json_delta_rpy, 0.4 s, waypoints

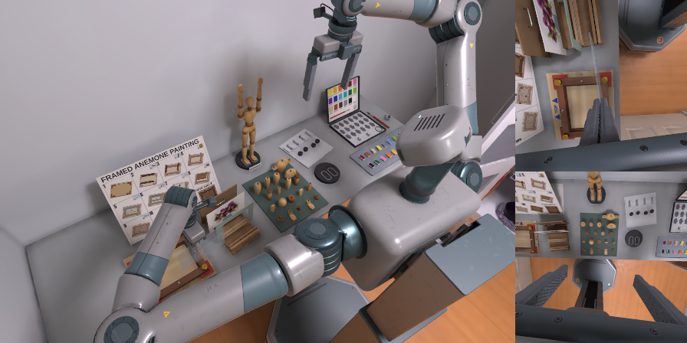R 441 -21 601, 0 0 -100, 0 -100 0, 128. L 347 481 204, 0 0 -100, -98 -21 0, 1. Base. Camera -140 549 1132, 55 -34 -76, -47 -88 5

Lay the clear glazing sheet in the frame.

{"right": {"position": {"x": 0.2, "y": -0.4, "z": 0.0}}, "left": {"position": {"x": 0.2, "y": 0.0, "z": 0.1}, "grip": 0.00}, "base": {"forward": -14.5, "left": 95.1, "turn_left": 0.0}}
